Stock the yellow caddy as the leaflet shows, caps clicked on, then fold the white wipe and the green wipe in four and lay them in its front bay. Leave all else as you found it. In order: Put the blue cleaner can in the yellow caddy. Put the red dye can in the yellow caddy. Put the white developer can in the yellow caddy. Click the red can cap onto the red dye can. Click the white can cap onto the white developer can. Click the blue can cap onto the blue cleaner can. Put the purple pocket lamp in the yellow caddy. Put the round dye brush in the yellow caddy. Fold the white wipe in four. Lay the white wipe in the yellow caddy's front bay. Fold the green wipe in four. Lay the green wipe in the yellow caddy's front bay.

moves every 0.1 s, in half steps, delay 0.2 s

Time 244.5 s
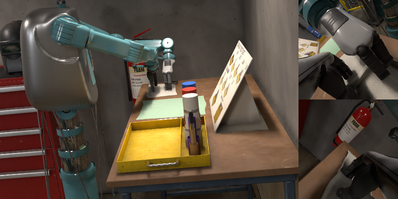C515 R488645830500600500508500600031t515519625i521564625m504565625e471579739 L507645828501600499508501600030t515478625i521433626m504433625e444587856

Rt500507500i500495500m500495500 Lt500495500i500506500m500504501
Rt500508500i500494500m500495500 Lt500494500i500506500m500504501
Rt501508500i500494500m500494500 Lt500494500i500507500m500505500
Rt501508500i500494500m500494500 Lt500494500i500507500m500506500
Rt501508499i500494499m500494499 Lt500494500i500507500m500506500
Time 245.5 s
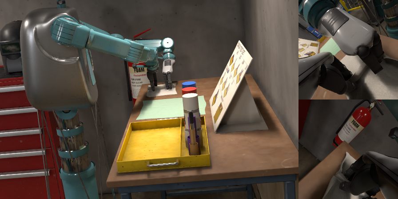C515 R488645831500600500508500600001t515533625i521550625m504550626e471579739 L507645828501600499508501600001t516465625i521450626m504448626e444587856

Rt503527489i498483492m501490495 Lt502476491i498516493m501507496
Rt503530487i497482491m501489494 Lt503469487i497520491m501509495
Rt503530488
hold
R501500496 L500500502m500509495
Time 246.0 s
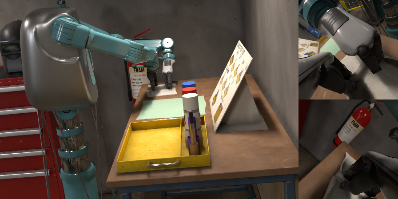C515 R488645831500600501508499600000t515534625i521549625m502549626e471579739 L507645828501600500508500600000t516464625i521450626m505450626e444587856

R501488496498500501500 L500490502
R500474498 L500474502
R500458500 L500458502
R498456500 L500454500
R500462500e514476493 L500462500
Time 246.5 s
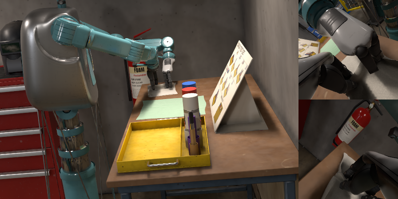C515 R488641830500600500508500600000t515535625i522549625m502549626e473577738 L507641829501600500508500600000t516464625i522450625m503451625e443586858

R500476500e509482496 L500476500
hold
L500496500
L500500500
hold
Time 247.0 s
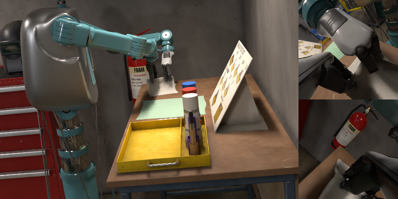C515 R488634830500600500508500600000t515535625i522549625m502549626e475573737 L507634829501600500508500600000t516464625i522450625m503451625e443585860

hold
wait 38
R500496500 L500496500
R500484500 L500484500
R500466500 L502466500
R500440500 L500440500
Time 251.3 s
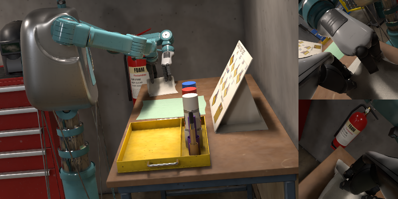C515 R488634830500600500508500600000t515535625i522549625m502549626e475573737 L507634829500600500508500600000t516464625i522450625m503451625e443585860

R500420500 L500420500
R500410498 L500408500
R500410492500498500500e517450488 L499410494e511464513
R498428467500494500500e524458462 L499428469500496502500
R495450435500490500500 L498450442500490502500
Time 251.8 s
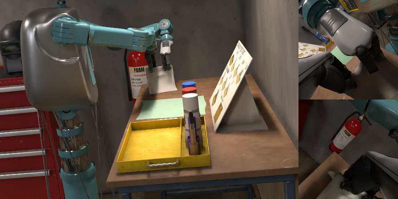C515 R488616830500600500508500600000t515535625i522549625m502549626e479563734 L507615829501600500508500600000t516464625i522450625m503451625e445578863

R495472404500486502500 L496472415500486500500
R496486388500482502500 L495488400500482500500
R495494384500482502500 L493496395500482500500
R493496383500482502500e507500388 L493496395500482500500
R493496383498480501500e498496390 L494494396498482500500
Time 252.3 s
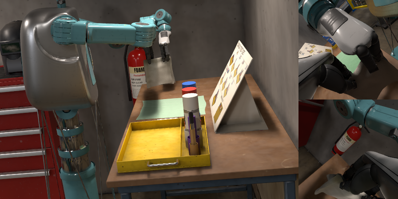C515 R487606809500600501497499600000t515535625i522549625m502549626e485561710 L506606810500600500497500600000t516464625i522450625m503451625e447580858

R496496382498480500500e489498392 L494494396498482500500
R496498382498480501500e481502392 L494496396500482500500
R498498382500482502500e474500397 L494496396500482500500
R497496386500482502500e468496404 L494494398498482500500
R497496392498482501500 L495494404498482500500
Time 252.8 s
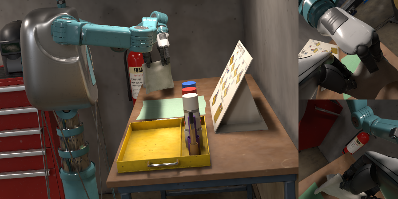C515 R485605778500600501480500598000t515535625i522549625m502549626e482561682 L505605782500600500481500598000t516464625i522450625m503451625e452582845

R498496417498486501500 L495496427500486500500
R499498444498492501500 L497498452500492500500
R500500473 L499498477
hold
L500500500
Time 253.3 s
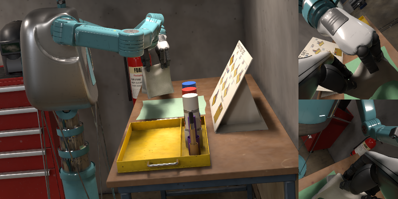C515 R485604757500600500469500595000t515535625i522549625m502549626e475560667 L503604763500600500469500595000t516464625i522450625m503451625e454582836

hold
R500500500500498500500
hold
R500500500500500500500
hold
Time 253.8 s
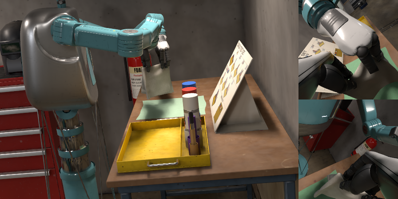C515 R485604756500600500468500595000t515535625i522549625m502549626e475560667 L503603762500600500469500595000t516464625i522450625m503451625e454582835

B500497497
B501489488
B503477474
B504465460
B504455448
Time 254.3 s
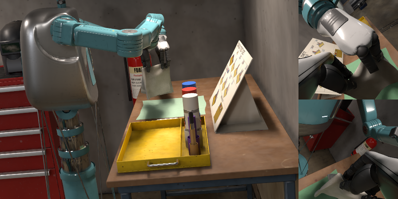C515 R485604752500600499471501596000t515535625i522549625m502549626e473560659 L504603757500600499472501596000t516464625i522450625m503451625e458582828

B503446438
B503441432
B504438429
B504438429
B503441432
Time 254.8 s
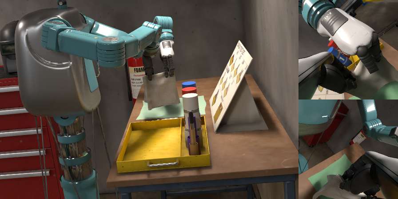C515 R487604708500600500490500599000t515535625i522549625m502549626e457560623 L506603710500600500491500600000t516464625i522450625m503451625e474582791

B503446438
B503454446
B503464457
B502476471
L501498506498498500500 B501488486
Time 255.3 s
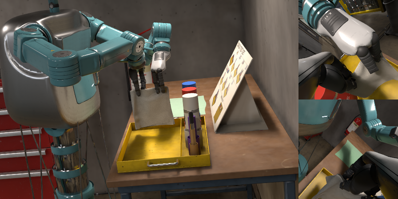C515 R476604654500600500515500599000t515535625i522549625m502549626e427560579 L495603651500600500516500599000t516464625i522451625m503451625e485582738

hold
L503500505
hold
hold
hold
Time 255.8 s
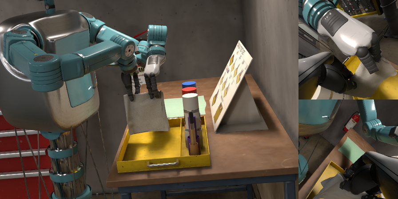C515 R472604644500600500520500598000t515535625i522549625m502549626e419560571 L491603640500600500520500598000t516464625i522451625m503451625e485582727

hold
hold
hold
hold
hold
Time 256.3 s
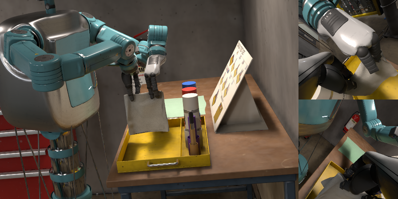C515 R472604643500600500520500598000t515535625i522549625m502549626e419560571 L491603639500600499520500598000t516464625i522451625m503451625e485583727

hold
hold
hold
hold
hold
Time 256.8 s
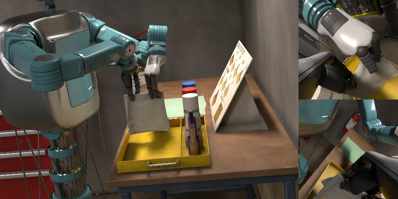C515 R472604643500600500520500598000t515535625i522549625m502549626e419560571 L491603639500600500520500598000t516464625i522451625m503451625e485583727

hold
hold
hold
hold
hold
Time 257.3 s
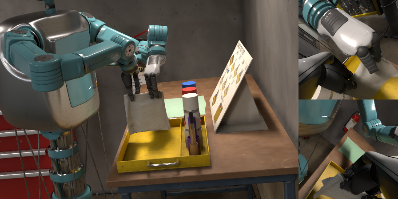C515 R472604643500600500520500598000t515535625i522549625m502549626e419560571 L491603639500600500520500598000t516464625i522451625m503451625e485583727

hold
hold
hold
hold
hold
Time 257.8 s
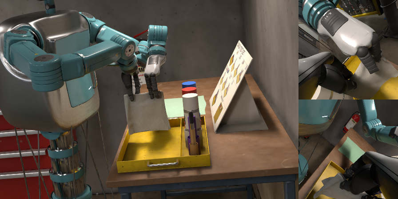C515 R472604643500600500520500598000t515535625i522549625m502549626e419560571 L491603639500600500520500598000t516464625i522451625m503451625e485583727

hold
hold
hold
R502496484500498500500 L501496486500498500500
R502492466500496500500 L504492468500496500500
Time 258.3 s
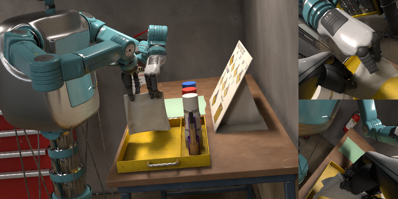C515 R472604643500600500520500598000t515535625i522549625m502549626e419560571 L491603639500600500520500598000t516464625i522451625m503451625e485583727

R504488433500492500500 L504488439500492500500e499464452
R508488409500488500500 L506490417500488500500e502440441
R510504400500488500500 L508504409500488500500e497432436
R508522409500488500500 L510520416500488500500e488440439
R506530440500490502500 L509528445498490500500e487468460
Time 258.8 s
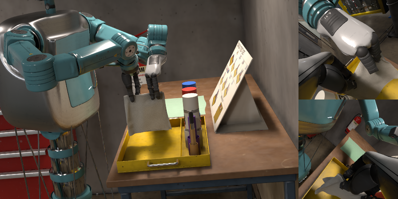C515 R473601628500600500513500599000t515535625i522549625m502549626e412559567 L492602625500600500514500599000t516464625i522451625m503451625e485572714

R504530476498494501500 L507530479496494499500e498494491
R504536517496498501500 L506536518494498499500e517512533
R506542545494500501500 L505542547494498501500e531518565
R506546559492500500500 L506546559494500501500e529526577
R503546563492500500500 L505548563493500502500e520536577
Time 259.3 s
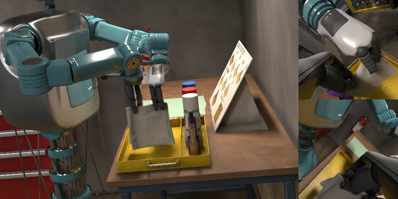C515 R475610620499600499508501600000t515535625i522549625m502549626e413562568 L494610619500600498508502600000t516464625i522451625m503451625e486569715

R502546560492500500500 L504550561491500502500
R504548559490500500500 L504550559489500502500
R504550559487500501500 L504548559487500501500
R503548556485502501500 L505548557485500501500
R503548554482502500500 L505550557483500502500
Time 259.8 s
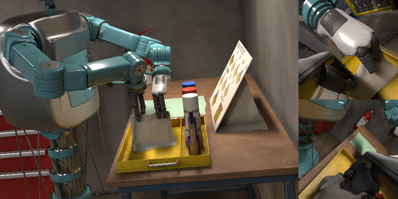C515 R476622636499600490507510599000t515535625i522549625m502549626e423567575 L495622634499599490508510599000t516464625i522451625m503451625e489580735

R503548554481500502500 L505550555481500502500
R505550555481500502500 L505550555481500502500
R505548555481500502500 L503550554481502502500
R503544554482500500500e545510554 L503544554481502502500
R502536552484500500500t503529488 L504536552483500502500
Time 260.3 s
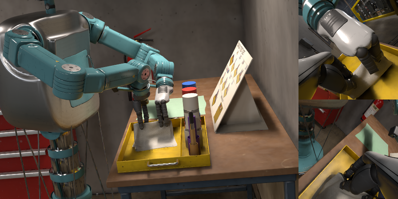C515 R477635649497597474508526596000t515535625i522549625m502549626e435572587 L497635648498597474507526596000t516464625i522451625m503451625e484590754

R504522544488500499500t502521492i498490495m502496496 L504524544487500501500t502479492i498511495m501502498
R502510533492500500500t501505497i500510501m502508499 L504512534491500502500t500496497i499493501m501490500
R502504519t500493500i500517501m501516500 L502504519t499508499i500485500m500482501
Rt500489501i500519501m501516500 Lt499512499i499482500m501484500
Rt500489501i500511499m501512500 Lt499512501i499487499
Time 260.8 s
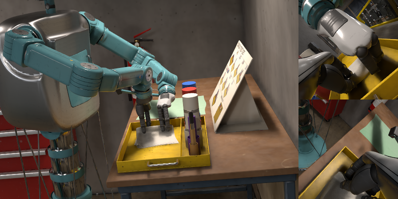C515 R478642660496593463507537593001t515537623i521554626m503554625e442574598 L498641659497593463507538592001t516462624i522447626m503445625e479594765

Rt500495500m501506500 Lt500505501i499495500
Rm501505501
hold
Ri500499501m501505501 Lt500501500
hold
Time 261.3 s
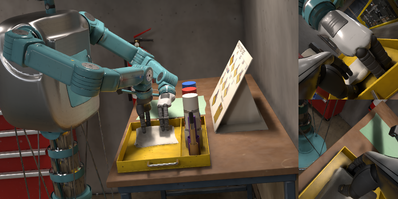C515 R478642660496593463508537592026t515526624i521568625m504566625e442574597 L497641659497593463507538592026t515473625i521432626m504432625e479594765

R499498506 L500500502
R497490512504498499500m500505500 L501494506504500499500
R498482518511498498500 L501484513511500498500
R500468525517498498500 L502470517517500498500
R502456527521496497500m500507501 L502456519521500499500e530456505
R501438513519498498500 L502430511521500499500
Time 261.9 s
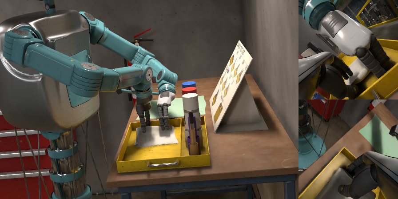C515 R478641660497594466508535593025t515526624i521567626m505565624e442574596 L497640660497594466507534594027t515474625i521432626m504432625e480593766

R500420500519502498500t500497500i500504499 L503408505519498498500t500502500i500498500m500498501
R500422498515508497500t500492500i500509500m500505500 L509398514516488500500t500508500i500492500m500492501
R499440504513516497500t500487500i500514500m500510500 L519398533514478501500t500513500i500487500m500487500
R502470511509528498500t500485500i500514500m500513500 L527406550509470504500t500515500i500485500m500486500
R503494513505536497500 L533416559505464503500
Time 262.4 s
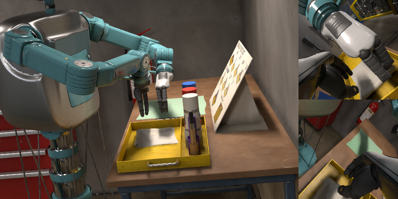C515 R478623665499599483511517598038t515521624i521573626m505574625e439569590 L499619665500599484502516599037t515479625i521427626m504427626e489577768

R503508515503538497500 L535436566505460503500m500495500
R503510515501538496500e498504500 L537458569505460503500
R503510515502538499500i500501500 L535496568503462503500
R503510515502538499500 L535526566503462503500
R501510515503538497500 L535548566505460503500
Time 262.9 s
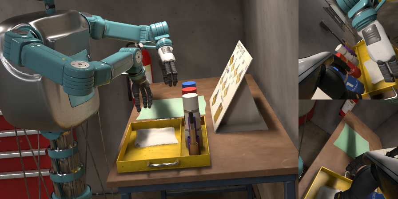C515 R479622668497599487542513590062t515508624i521585625m505585625e438570589 L508602682502599489469511594061t515491625i521415626m504415626e487569782

R501510515501538496500 L535554566505460503500e473504543
R503510515501538496500 L535558566505460503500
R503510513501540496500 L535556566503460503500
R503508513503540497500 L535556566504460501500
R501508515503538497500 L535556566506460501500
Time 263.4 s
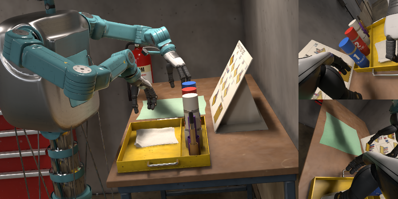C515 R479624672496599490571510570063t515508624i521585625m505585625e438576593 L517615700501600493437506578062t515491625i521415626m504415626e480571793

R501510515503538497500 L535556566505462503500
R503510515501538496500 L535556566505462503500
R503510515501538496500 L535556566506462501500
R501508515501538496500 L532554561504464501500
R501508515503538497500 L526540547504472501500
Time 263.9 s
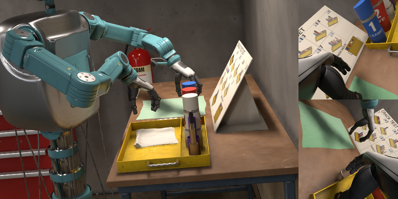C515 R480627676496600494589506544063t515508624i521585625m505585625e438582598 L526628715501600497416502554062t515491625i521415626m504415626e475573797

R501510513502534499500e508516533 L517526531502482500500
R502508511500526498500 L507512514502490500500
R501504506500516498500 L503504505
R499502504500508500500 L500500500500500500500
hold
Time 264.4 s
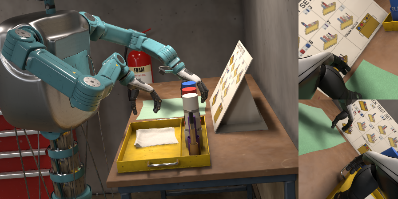C515 R480629680497600497599503513063t515508624i521585625m505585625e440587607 L531637726500600500406500534062t515491625i521415626m504415626e473576798

hold
hold
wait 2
R502502500
hold
hold
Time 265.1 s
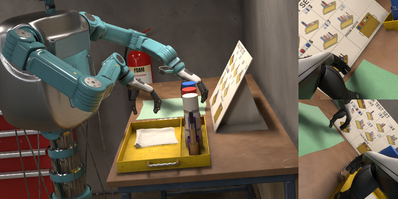C515 R480629680497600497599504511063t515508624i521585625m505585625e440588607 L531637726500600500406500534062t515491625i521415626m504415626e473576798

hold
B499502505
B495505518
B490509536
B486513551
R497498503 B484515559
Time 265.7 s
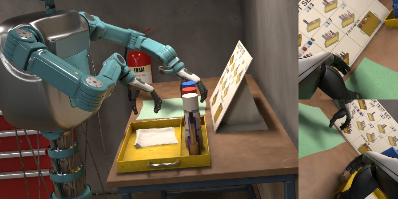C515 R480629685497600497599504515063t515508624i521585625m505585625e443588613 L530637733500600500405500531062t515491625i521415626m504415626e466576805

L500500502 B484515558
B486513550
B490510537
B495505519
hold
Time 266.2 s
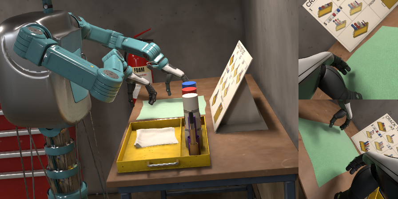C515 R475629714498600496594504535063t515508624i521585625m505585625e454588634 L513637771500600500401500511062t515491625i521415626m504415626e438576827

hold
hold
hold
R512504503500504500500 L500504502
R526508502500510500500 L498508501
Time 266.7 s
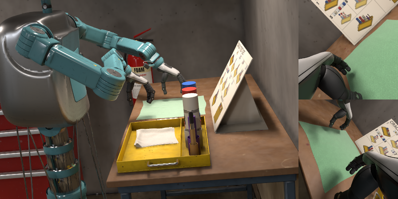C515 R474629716498600496593504536063t515508624i521585625m505585625e454588635 L512637774500600500400500509062t515491625i521415626m504415626e437576828

R550514504502520499500 L498508500
R570518507503528497500
R583522508503534497500
R586524509503536497500e506498543
R587524507503536497500e507494547
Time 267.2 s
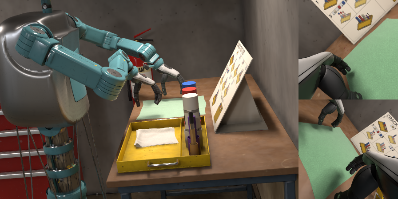C515 R484632717498600497597503524063t515508624i521585625m505585625e454589639 L511638774500600500400500509062t515491625i521415626m504415626e436576828

R581522507503532497500
R560516506501524496500
R538510503501516496500
R518504500
hold
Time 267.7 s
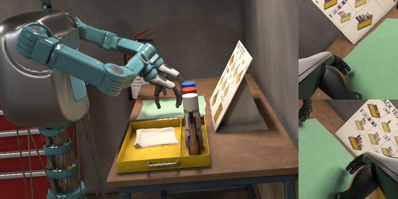C515 R505638719499600499600501494063t515508624i521585625m505585625e455588652 L511638774500600500400500509062t515491625i521415626m504415626e436576828

R500500500500500500500
hold
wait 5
R502514500 L502514499
R502530500500502500500 L502530499500498500500
R500536500 L500538500
